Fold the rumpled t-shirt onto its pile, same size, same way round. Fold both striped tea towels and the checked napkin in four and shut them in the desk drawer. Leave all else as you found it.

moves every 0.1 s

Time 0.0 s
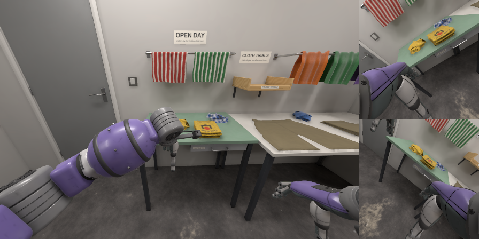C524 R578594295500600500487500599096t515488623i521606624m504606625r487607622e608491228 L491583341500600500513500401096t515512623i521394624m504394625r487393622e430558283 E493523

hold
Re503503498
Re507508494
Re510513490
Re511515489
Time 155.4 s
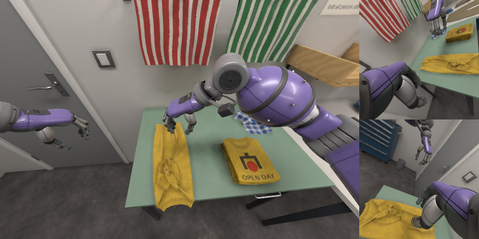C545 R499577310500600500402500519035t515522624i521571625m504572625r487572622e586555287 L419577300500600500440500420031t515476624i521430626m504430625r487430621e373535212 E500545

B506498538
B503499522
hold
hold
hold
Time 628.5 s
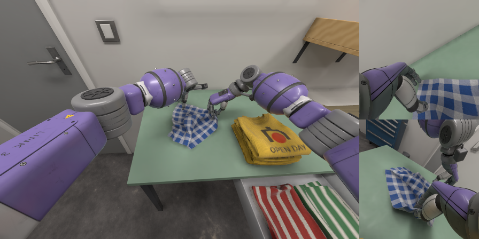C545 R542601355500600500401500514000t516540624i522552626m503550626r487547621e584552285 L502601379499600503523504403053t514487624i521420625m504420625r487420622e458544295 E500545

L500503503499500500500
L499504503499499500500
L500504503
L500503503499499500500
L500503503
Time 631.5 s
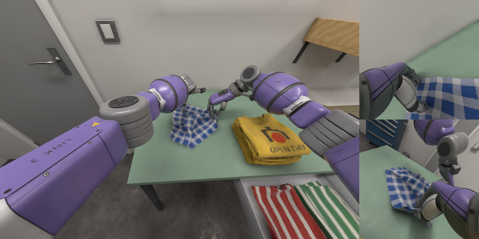C545 R542601355500600500401500514000t516540624i522552626m503550626r487547621e584552285 L502609382500600501525501403051t514487624i521421625m504421625r487421622e472547293 E500545

Li500505500m500505500r500505500
Lt501496500i501505500m500504500r500505500
Lt501496500i501505500r500505500
Lt501496500i500505500r500503500
Lt501495500
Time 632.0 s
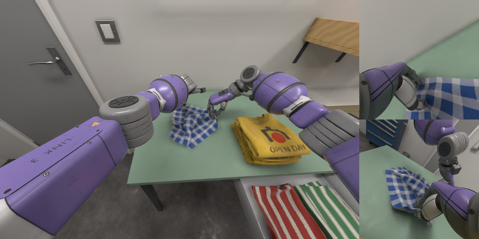C545 R542601355500600500401500514000t516540624i522552626m503550626r487547621e584552285 L502609382500600501525501403038t514482624i521428625m504430625r487429622e472547293 E500545

Lt501498500i500501500r500502500
Lt502485497i500507498m500504499r500505500
Lt503474493i500514496m500507498r500505500
Lt503472492i499515496m500508498r500504500
Lt501485496i500508498r500504500
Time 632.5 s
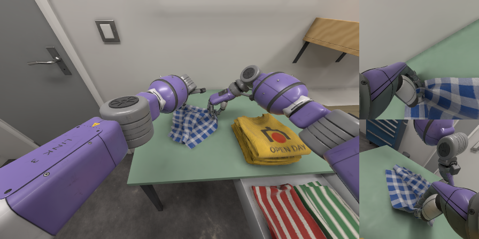C545 R542601355500600500401500514000t516540624i522552626m503550626r487547621e584552285 L502609382500600501525501403006t517460619i521441622m504436623r487435622e472547292 E500545

Lt500501502i500501501m500503501r500505500
Lt499507504i500498502r500505500
Lt499508504r500504500
Lt499506502m500501501r500504500
Lt499505501i500498501m500501501
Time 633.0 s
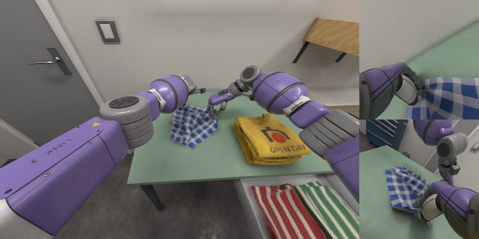C545 R542601355500600500401500514000t516540624i522552626m503550626r487547621e584552285 L502609382500600501525501403007t516463622i520442623m504439624r487440622e472547292 E500545

Lt499505501r500503500
Lt499505501i500498501m500500501
Li500497501
Lt500504501
Lt500500501i500499501m500500501
Lt501489497i500506499m500504499
Lt502477492i500512496m500507498
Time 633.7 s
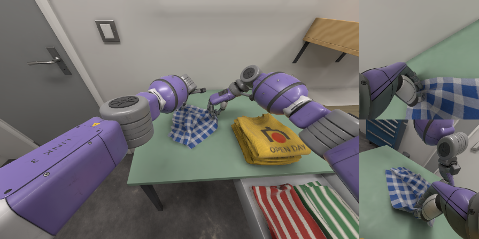C545 R542601355500600500401500514000t516540624i522552626m503550626r487547621e584552285 L502609382500600501525501403009t515465623i520442624m504441624r487444622e472547292 E500545

Lt503471486i500517493m501510496r500501500
Lt503478489r500502500
Lt503478489i499515494m500506498r500503500
hold
Li497515494m500506498r500502500
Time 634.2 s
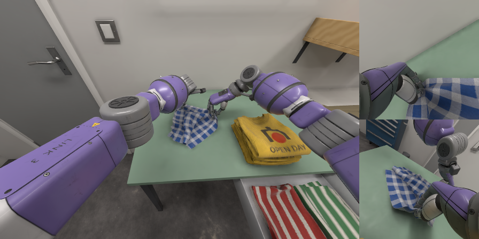C545 R542601355500600500401500514000t516540624i522552626m503550626r487547621e584552285 L502609382500600501525501403000t516456620i522445623m504447623r487446622e471547292 E500545

Lt504478489i497516494m501507498r500502500
Li498517493r500502500
Lt505477489r500502500
Lt505476488i501518492m501507497r500502500
Lr500502500
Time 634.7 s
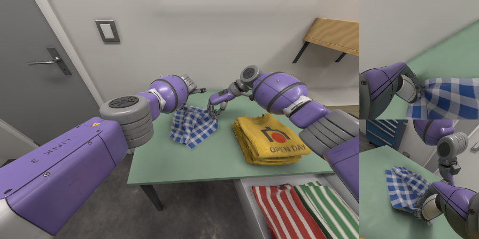C545 R542601355500600500401500514000t516540624i522552626m503550626r487547621e584552285 L502609382500600501525501403000t514456621i517445624m504449624r487450622e472547292 E500545

Li501519492m500508497
Lt505475487
Lr500501500
Li502520492
Li501520491m502507496r500501500
L499503499t505474486r500501500
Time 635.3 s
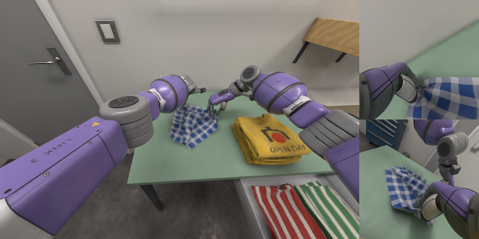C545 R542601355500600500401500514000t516540624i522552626m503550626r487547621e584552285 L502609382500600501525501403000t515456622i519446625m503450624r487451622e471547292 E500545

L500501499t504473486m501508496
L501497498500501500500
L501491497501503500500
L499486497501503501500i496520491r500501500
L500485497501503501500
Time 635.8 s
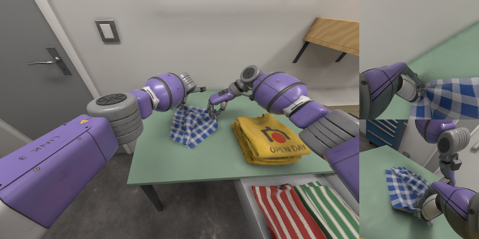C545 R542601355500600500401500514000t516540624i522552626m503550626r487547621e584552285 L502606381499600502522503402000t517455622i523446625m503452624r487452622e464546294 E500545

L501485497501503500500t503474486e484491504
L500486497501503500500t503473486e484490504
L500486497502503500500m502507496
L500489497i495520490m502508496
L500491499501501500500
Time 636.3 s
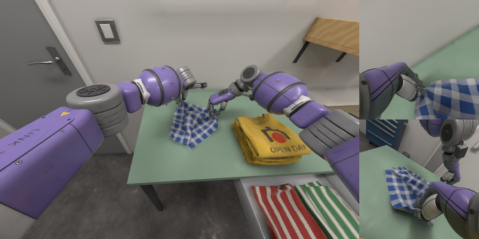C545 R542601355500600500401500514000t516540624i522552626m503550626r487547621e584552285 L502599379499600505517505402000t517454622i524447626m504451624r487453622e457542296 E500545

L500496499i495521490
Lt502473485
hold
hold
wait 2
L501501500
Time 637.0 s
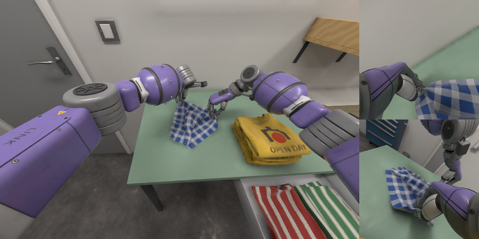C545 R542601355500600500401500514000t516540624i522552626m503550626r487547621e584552284 L502597379499600506517506402000t517454622i523446626m506451624r487453622e456542296 E500545

hold
hold
hold
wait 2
R499496499 L497496498
R497490499 L495491496
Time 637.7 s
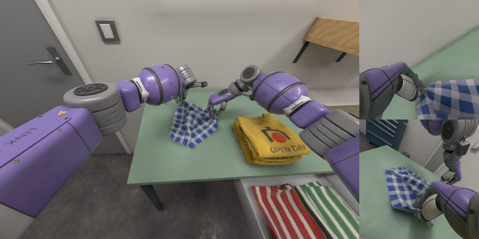C545 R542600355500600500401500514000t516540624i522552626m503550626r487547621e584552284 L502597379499600505517506402000t517454622i523446626m506451624r487453622e455542296 E500545

R494483499501500501500e504491500 L492485493
R492479498 L490481490
R493478497 L490480489500499500500
R492478497500500501500 L490480488
R492478497 L491480489500499500500
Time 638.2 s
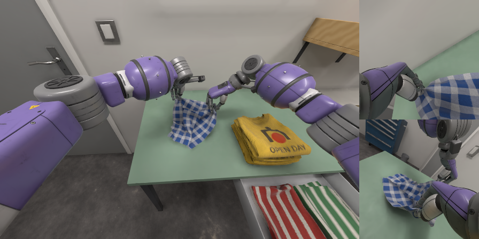C545 R538590354499600501401499514000t516540624i522552626m503550626r487547621e586548285 L497588374499600506518506402000t517454622i523446626m506451624r487453622e445538296 E500545

R492478496500500501500 L490480488
R493479496499500501500 L490481487500499500500
R493479496 L490481486
R493479495500500501500 L491481486500499500500
R494480495 L492482485e484488497
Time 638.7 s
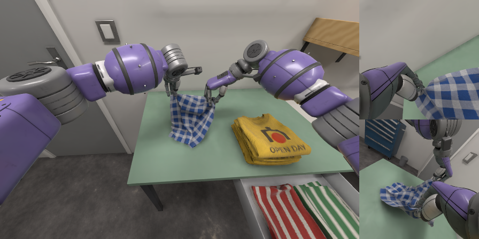C545 R534580352497600500401498514000t516540624i522552626m503550626r487547621e587545285 L492579368499600507519507402000t517454622i523446626m506451624r487453622e435533295 E500545

R494480495500501501500 L492482485501501501500
R494480494500502501500 L492482484
R494481493500502501500e507491497 L492482484500502500500
R495482492500502501500 L493483483500502500500
R495482491500502501500 L493483483500502500500
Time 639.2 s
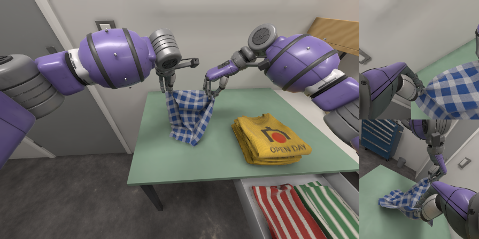C545 R531568348496600501402496517000t516540624i522552626m503550626r487547621e589540284 L488568358498600508517508402000t517454622i523446626m506451624r487453622e426528293 E500545

R496482490500502501500 L494482483500502500500
R496483490500502501500 L494484482500502500500
R496483489500502501500 L494484481501502500500
R496484488500502501500 L494484481501502500500e488489494
R496485487500502501500 L495486481500502500500
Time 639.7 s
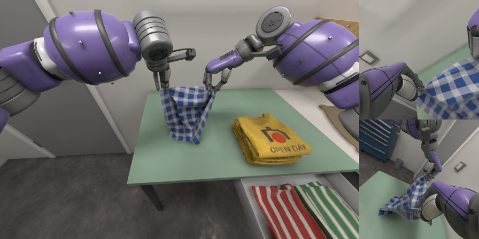C545 R529559343494600501402494521000t516540624i522552626m503550626r487547621e593538282 L485559349499599510514510401000t517454622i523447626m506451624r487453622e419524290 E500545

R497485487500502501500 L495487480500502500500
R497486487500502501500 L495487479500502500500
R496488486500502501500 L496488478500502501500
R497489485500503500500i496476488 L496489477500503501500
R497490484500503501500 L497491477500504500500
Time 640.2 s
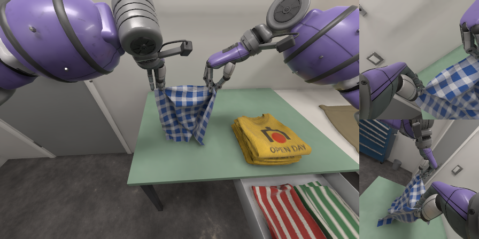C545 R527553336493600502403493524000t516540624i522552626m503550626r487547621e596536279 L482553339499599511510511401000t517454622i523447626m506451624r487453622e413521287 E500545

R497491483500504501500 L497491477500504500500
R498493482499504501500 L498492477499504500500e490494494
R499493482500504501500 L498493476499504500500e491493493
R499493481500504501500 L498494475500505500500e492495493
R499494480500504501500e512496489 L498494476500505500500e492496493
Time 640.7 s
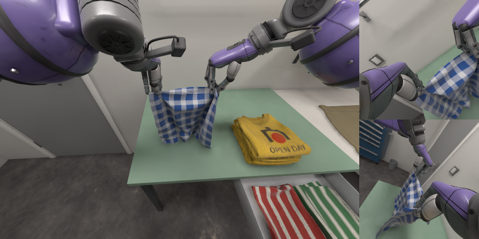C545 R526549327492600503405491531000t516540624i522552626m503550626r487547621e602535275 L481549326500599511503511401000t517454622i523447626m506451624r487453622e408519283 E500545

R498494479500504501500 L499494476500504500500
R499495479500504501500 L499494476499504500500
R500497478500504501500 L500496475499504500500
R500497479500504501500 L500497477500504500500
R500498482500503501500 L500498481500503500500
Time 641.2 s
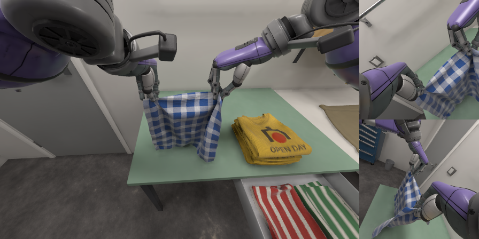C545 R525545314490599504408490539000t516540624i522552626m503550626r487547621e608533268 L481546312501599511494511401000t517454622i523447626m506451624r487453622e404516280 E500545

R500499487499502500500 L500499486499502500500
R500500494499501500500 L500500493
L500500498
R500500500
hold
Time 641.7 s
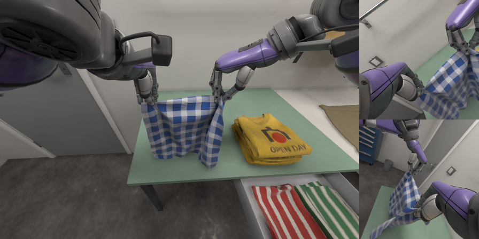C545 R525545311490599504409490541000t516540624i522552626m503550626r487547621e609533267 L481545308501599510493510401000t517454622i523447626m506451624r487453622e404516280 E500545

hold
hold
hold
hold
hold
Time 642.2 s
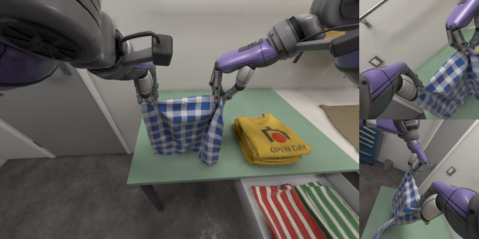C545 R525545311490599504409490541000t516540624i522552626m503550626r487547621e609533267 L481545308501599510493510401000t517454622i523447626m506451624r487453622e404516280 E500545

hold
hold
hold
hold
hold
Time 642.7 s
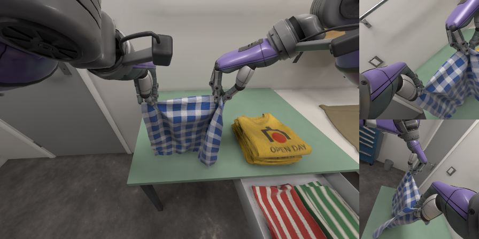C545 R525545311490599504409490541000t516540624i522552626m503550626r487547621e609533267 L481545308501599510493510401000t517454622i523447626m506451624r487453622e404516280 E500545

hold
hold
hold
hold
R500500500501501500500
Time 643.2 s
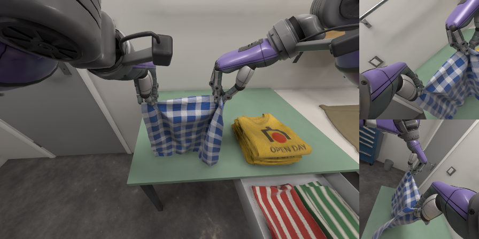C545 R525545311490599504409490541000t516540624i522552626m503550626r487547621e609533267 L481545308501599510493510401000t517454622i523447626m506451624r487453622e404516280 E500545

hold
R500500500500500500500
hold
hold
hold
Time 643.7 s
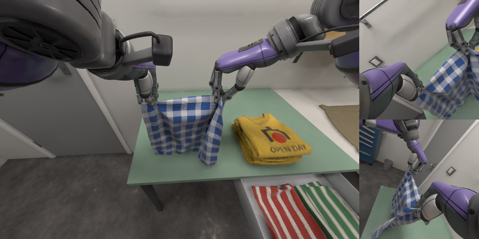C545 R525545311490599504409489541000t516540624i522552626m503550626r487547621e609533266 L481545308501599510493510401000t517454622i523447626m506451624r487453622e404516280 E500545

hold
hold
hold
hold
hold
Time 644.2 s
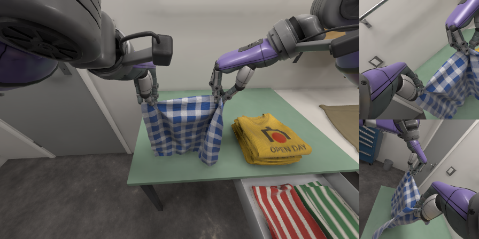C545 R525545311490599504409489541000t516540624i522552626m503550626r487547621e609533267 L481545308501599510493510401000t517454622i523447626m506451624r487453622e404516280 E500545

R500500500500498499500
R500500499501494499500 L500500499
R500500499502491499500
R500500499502488498500 L500501499
R500501499502487497500 L499501499500499500500
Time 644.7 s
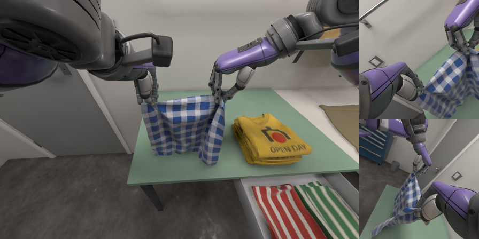C545 R525545311492600505405491529000t516540624i522552626m503550626r487547621e608533268 L481546307501599510493510401000t517454622i523447626m506451624r487453622e404516280 E500545

R500501499501487497500 L499501499
R500501499501487498500 L499500499500499500500
R500500498502487498500 L500500498500499500500
R500500498502487498500
R500500499502487498500 L500500499500499500500
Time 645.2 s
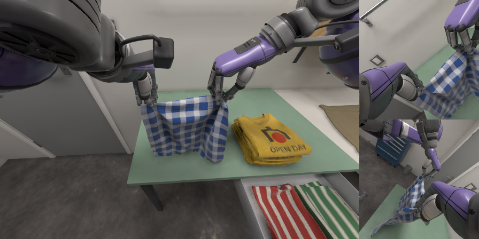C545 R525545310495600507400494503000t516540624i522552626m503549626r487547621e605534272 L480546307501599510495510401000t517454622i523447626m506451624r487453622e404516280 E500545

R499501499502487497500 L499501499
R499501498502487497500e493497507 L499501499500499500500
R500500499502487498500 L499501499
R500500499502487498500 L500500498500499500500
R500501499501487497500
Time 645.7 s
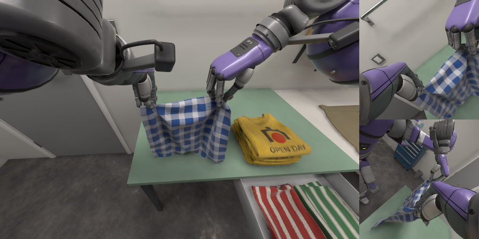C545 R525546309497599510402499479000t515540624i522552626m503549626r487547621e601534275 L480547306500599510497510401000t517454622i523447626m506451624r487453622e404516280 E500545

R500500499501487497500 L499500499
R500500499502487498500 L499501499500499500500
R500500498502487498500
R500501498502488498500 L500500499500499500500e499494498
R500501499502488498500 L500500499e498492497
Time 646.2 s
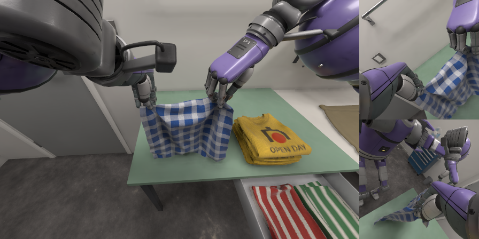C545 R525546309498599513410504456000t515540624i522552626m503549626r487547621e597534279 L480547306500599510498510401000t517454622i523447626m506451624r487453622e404515280 E500545

R500500499502489498500 L499500498500499500500e499492497
R500500499501493498500 Le498493497
R500501499500496499500
hold
hold
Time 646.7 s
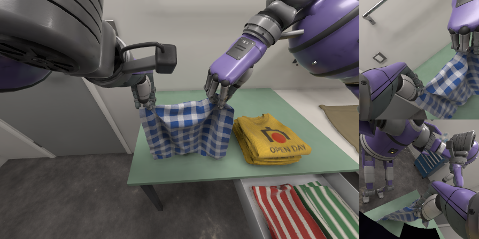C545 R525547308499599514415506448000t515540624i522552626m503549626r487547621e595534281 L479547305500599510499510401000t517454622i523447626m506451624r487453622e404512279 E500545

hold
hold
hold
hold
R500503504501501500500 L500503504
R500506508501502500500 L499507508500499500500
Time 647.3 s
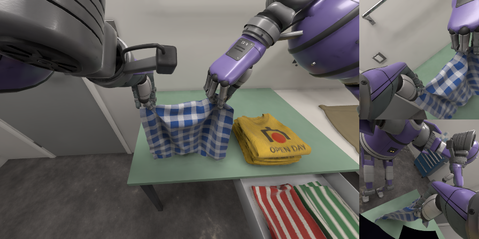C545 R525547310499599515414507449000t515540624i522552626m503549626r487547621e595534281 L479548306500599511499511401000t517454622i523447626m506451624r487453622e404513279 E500545

R500510512501502500500 L498511513
R500513515501503501500 L498513516499498500500
R501514517502504501500 L498514517499498500500
R501515517502504501500e501503499 L498515516499498500500
R500515517502503500500 L498515516
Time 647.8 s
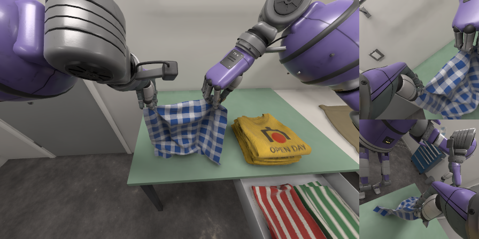C545 R526555318499599517411507454000t515540624i522552626m503549626r487547621e595537281 L478555314500600509503509400000t517454622i523447626m506451624r487453622e404517280 E500545

R500515516502502500500 L498515516500499500500
R499515515501502501500 L498515516500499500500
R499516515501502501500 L499516516499498500500e501506502
R499516515501502500500 L499516516
R499516515501502500500 L499516515500499500500
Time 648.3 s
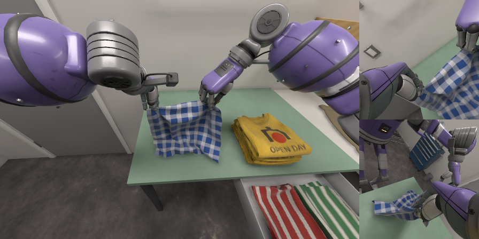C545 R525563326499598518410507458000t515540624i522552626m503549626r487547621e593540282 L478563323499600507505507400000t517454622i523447626m506451624r487453622e404522281 E500545

R499516515501502500500 L499516515500499500500
R499517515501502501500 L499516515499498500500
R499516515501502501500 L499517515
R499516515501502500500 L499517515500499500500
R499517515501502500500 L499517515500499500500
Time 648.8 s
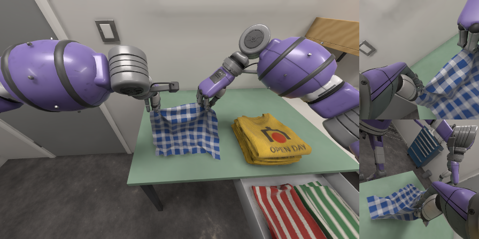C545 R525571333499598520408507461000t515540624i522552626m503549626r487547621e590543283 L477571330499600506507506400000t517454622i523446626m506451624r487453622e406527283 E500545

R499517514501503501500 L499516515500498500500
R500516514 L499516515
R500516515501502500500 L499516515500498499500e503505502
R499517516501502500500 L499517515499498499500
R498517515501502500500 L499517515499498500500
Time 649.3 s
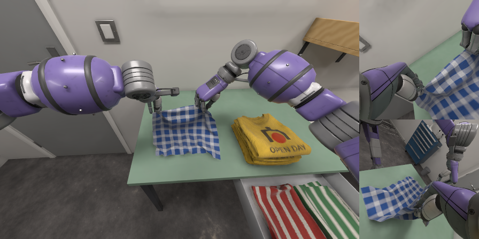C545 R524581342499598521407506465000t515540624i522552626m503549626r487547621e586547285 L477581339499600505511505401000t517454622i523446626m506451624r487453622e408531284 E500545

R499516515501502501500 L499516515499498500500
R499516515501502501500 L499516515499498500500
R499516515501503500500 L499516516499498500500
R499516515501502500500 L499516516499498500500
R500516515501502501500 L499517515500498500500
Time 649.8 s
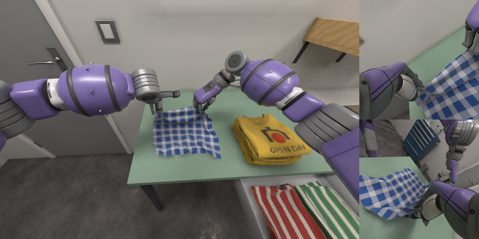C545 R524589350498598522405506468000t515540624i522552626m503549626r487547621e581550287 L476590347499600502515502401000t517454622i523446626m506451624r487453622e412536287 E500545

R499517515501502501500 L499517515500498499500
R499516515501502500500 L499516515499498499500
R498516515501502500500 L499516516499498500500
R499516516501502500500 L499516516499498500500e511504505
R499516515501503500500 L500516515500498500500
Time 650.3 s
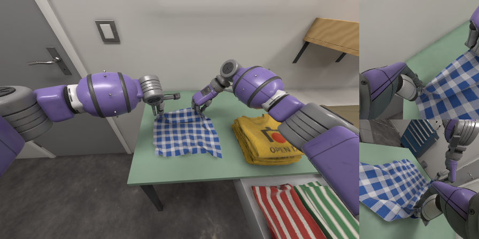C545 R523597358498597523404505471000t515540624i522552626m503549626r487547621e573552290 L476598355500600500518500402000t517454622i523446626m506451624r487453622e417540289 E500545

R499513512 L499512512500498500500
R499509508501501500500 L499510508
R500504504 L499504505500499500500
hold
hold
hold
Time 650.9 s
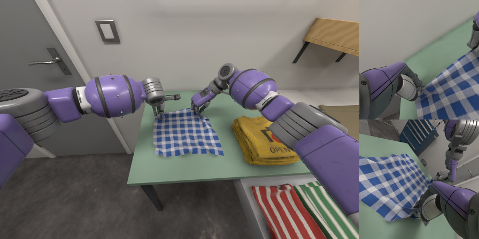C545 R523601361499597524404505473000t515540624i522552626m503549626r487547621e569552291 L475602359500600500520500402000t517454622i523446626m506451624r487453622e420541290 E500545

hold
hold
R500501502501501501500 L501501502502500500500
R500501504502501501500 L501501504505500501500
R501502506503501501500 L500502507508500502500
R501502507504501501500 L500503509510500502500
